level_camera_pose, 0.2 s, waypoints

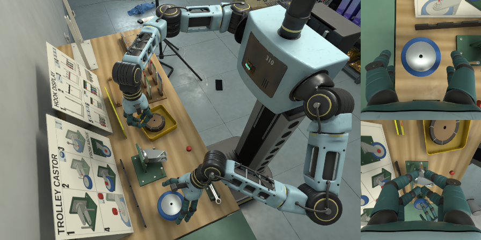R -147 668 475, 3 100 -8, 91 0 42, 8, tips 18 -11 131, 19 14 131, -19 6 128, -19 -6 128. L -11 771 217, -50 84 -21, -38 0 93, 112, tips 18 66 131, 19 -66 131, -19 -66 131, -19 66 131. Base. Camera 1672, 0 81 59, 100 -1 0
R463667369503600492591500542008t500500500i500500500m500500500r500500500 L497693304450584479462500593112t500500500i500500500m500500500r500500500 B500500500

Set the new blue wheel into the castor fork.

R463667369503600492591500542000t500507497i501488495m500495497r500505497 L495699303450584479463500593112i500501500m500501500
